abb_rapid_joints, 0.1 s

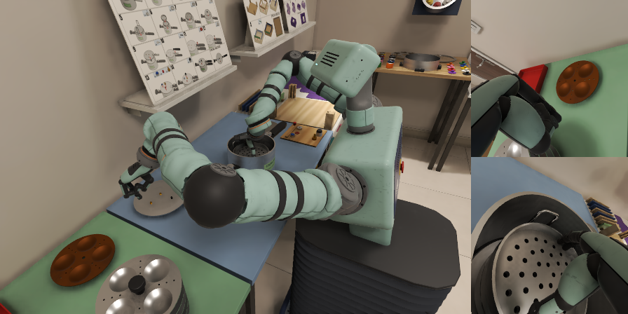R joints 124 43 -102 117 -129 109 -68, 459 -86 87, -4 5 -100, 64 -77 -7, 81, tips 9 -16 99, 18 106 94, 4 105 94. L joints 142 90 -122 109 -131 98 -118, 533 391 217, 0 0 -100, -64 -77 0, 0, tips 18 -37 68, 15 -40 104, 5 -37 63. Torso joints 166. Base. Camera 29 708 685, 44 -70 -56, -86 -50 -5
T_ROB_R: MoveAbsJ [124.3,43.1,-102.4,117.5,-128.9,109.0,-67.9], vmax, fine, tool0;
T_ROB_R: g_MoveTo 80.6;
T_ROB_R: Set_thumb [9.4,-15.7,99.3];
T_ROB_R: Set_index [17.6,105.7,93.9];
T_ROB_R: Set_middle [3.7,105.2,93.7];
T_ROB_L: MoveAbsJ [142.5,89.5,-121.9,108.7,-131.4,98.4,-118.2], vmax, fine, tool0;
T_ROB_L: g_MoveTo 0.0;
T_ROB_L: Set_thumb [18.1,-37.1,67.6];
T_ROB_L: Set_index [14.5,-39.7,104.4];
T_ROB_L: Set_middle [5.0,-36.8,62.7];
Set_torso [165.8];
Set_base [0.0,0.0,0.0];

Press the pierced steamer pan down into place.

T_ROB_R: MoveAbsJ [124.0,43.1,-102.4,117.4,-128.8,108.8,-67.9], vmax, fine, tool0;
T_ROB_R: Set_thumb [12.4,-12.6,102.3];
T_ROB_R: Set_index [17.6,91.7,102.9];
T_ROB_R: Set_middle [3.7,94.2,102.7];
T_ROB_L: MoveAbsJ [142.4,89.5,-121.9,108.6,-131.4,98.4,-118.2], vmax, fine, tool0;
T_ROB_L: Set_thumb [17.9,-36.9,68.1];
T_ROB_L: Set_index [14.3,-40.3,104.3];
T_ROB_L: Set_middle [5.0,-36.8,62.6];
Set_base [0.0,-0.1,0.0];
